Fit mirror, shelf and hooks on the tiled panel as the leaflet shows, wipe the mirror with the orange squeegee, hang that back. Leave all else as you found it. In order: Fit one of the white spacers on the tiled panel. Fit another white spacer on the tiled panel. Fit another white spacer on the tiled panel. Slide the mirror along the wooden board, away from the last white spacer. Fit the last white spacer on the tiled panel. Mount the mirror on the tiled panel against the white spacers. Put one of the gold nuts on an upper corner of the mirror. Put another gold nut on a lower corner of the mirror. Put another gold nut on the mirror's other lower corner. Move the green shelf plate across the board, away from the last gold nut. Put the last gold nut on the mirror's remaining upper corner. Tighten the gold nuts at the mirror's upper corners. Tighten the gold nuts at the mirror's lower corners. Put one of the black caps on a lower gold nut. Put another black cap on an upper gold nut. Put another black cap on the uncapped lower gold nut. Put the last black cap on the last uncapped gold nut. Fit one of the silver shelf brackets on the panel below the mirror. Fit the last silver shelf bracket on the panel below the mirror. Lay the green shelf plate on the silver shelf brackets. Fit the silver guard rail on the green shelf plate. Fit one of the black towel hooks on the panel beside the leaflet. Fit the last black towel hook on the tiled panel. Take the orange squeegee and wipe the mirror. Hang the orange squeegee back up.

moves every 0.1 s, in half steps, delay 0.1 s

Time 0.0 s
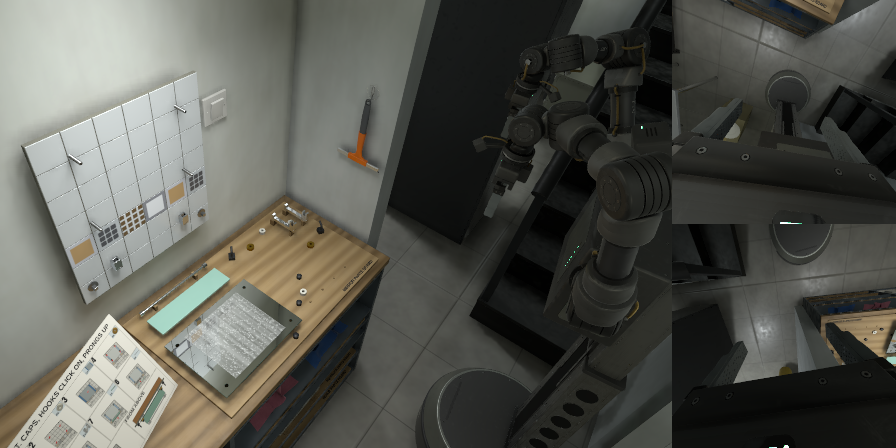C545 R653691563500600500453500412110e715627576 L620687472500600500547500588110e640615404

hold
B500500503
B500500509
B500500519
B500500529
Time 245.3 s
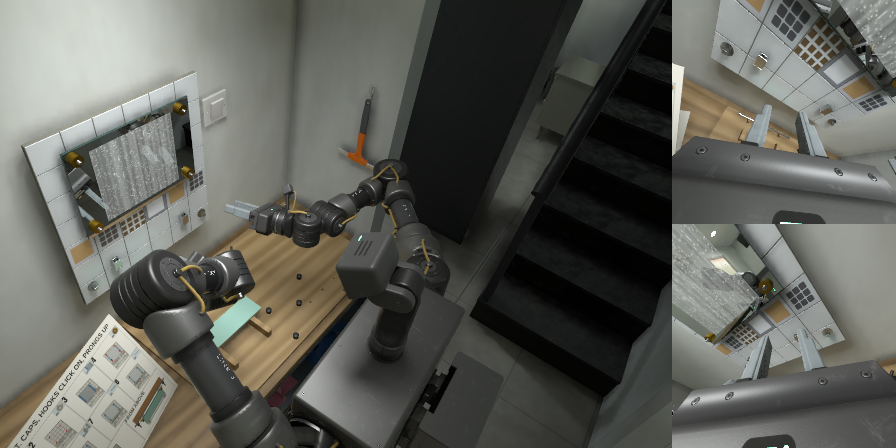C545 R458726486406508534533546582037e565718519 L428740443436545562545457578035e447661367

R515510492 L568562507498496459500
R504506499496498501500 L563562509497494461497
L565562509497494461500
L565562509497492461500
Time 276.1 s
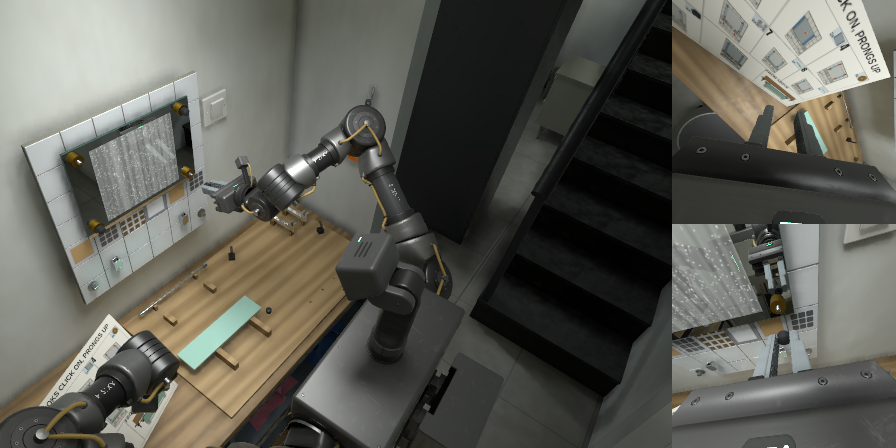C545 R441712490424534555558500581017e533659490 L425761374471591531486464592030e425668304

R498498500502500502500
R500500500e501494496
hold
hold
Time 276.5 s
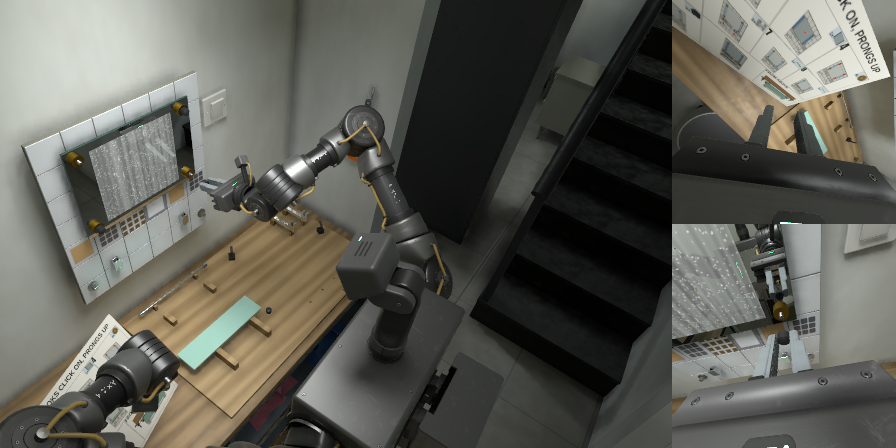C545 R441711490423531555558500581017e533659489 L425761374471591531486464592030e425668304

hold
hold
R489500509
R478498515
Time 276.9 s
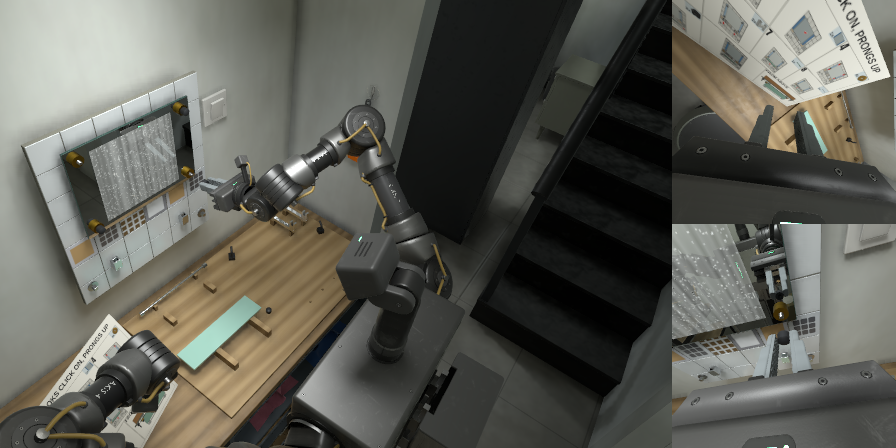C545 R440711490423531555558500581017e533659489 L425761374471591531486464592030e425668304

R471500518500498500500
R473498519
R480500515
R486498510
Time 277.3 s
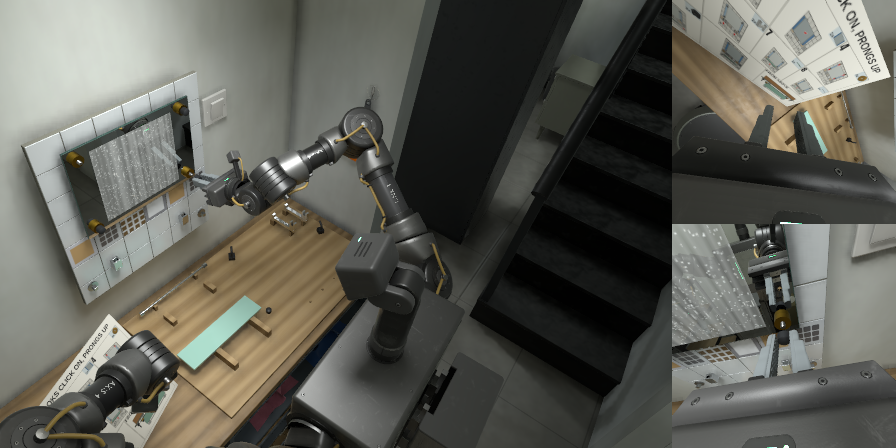C545 R435711494422532555558500582017e532662491 L425761374471591531486464592030e425668304

R491498507
R491498505
R493500505
R493502505
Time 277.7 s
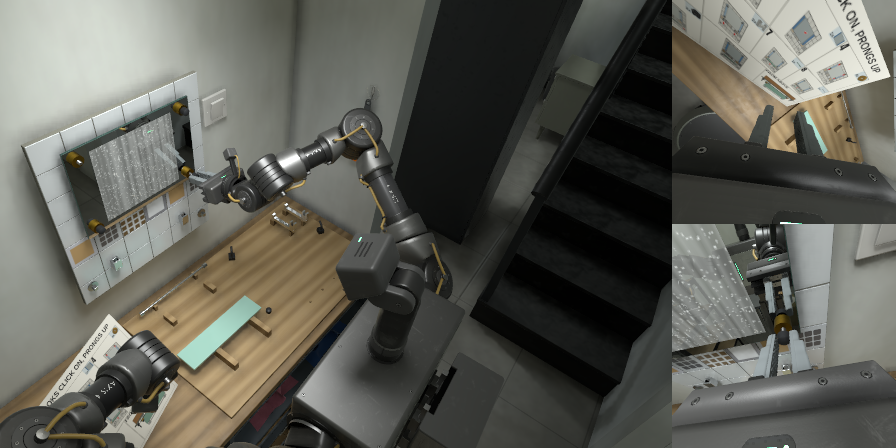C545 R433710496422531555558500582017e532663492 L425761374471591531486464592030e425668304

R493500507
R489500509
R486500510
R486500510
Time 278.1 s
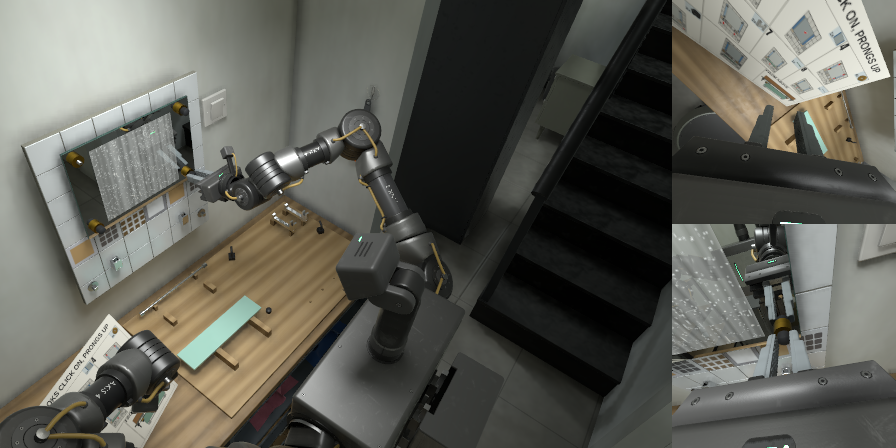C545 R431711497422532555558500582017e532664493 L426761374471591531486464592030e425668304

R489500509
hold
R489500509
hold
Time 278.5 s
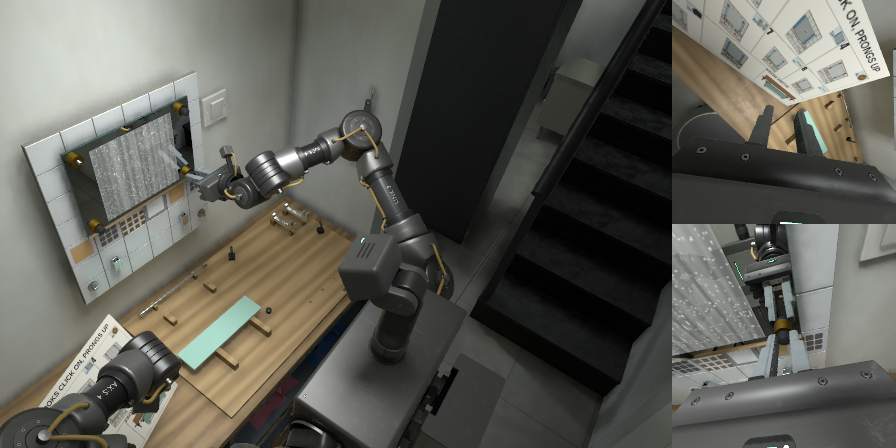C545 R431710497422532554557500582017e532665493 L426761374471590531486464592030e425668304

hold
R491500507
R493500505
R495500503
R495500503502500502514
R495500503500500502513
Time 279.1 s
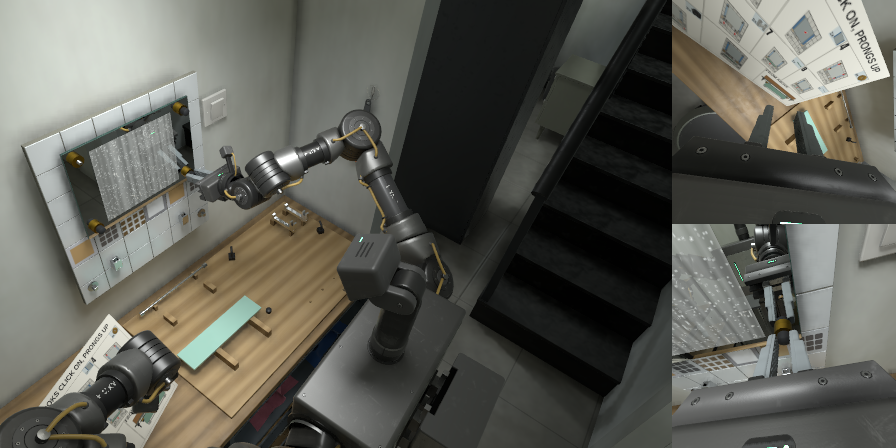C545 R431710497422532555557500582017e532664493 L426761374471591531486464592030e425668304

hold
R500500500
hold
hold
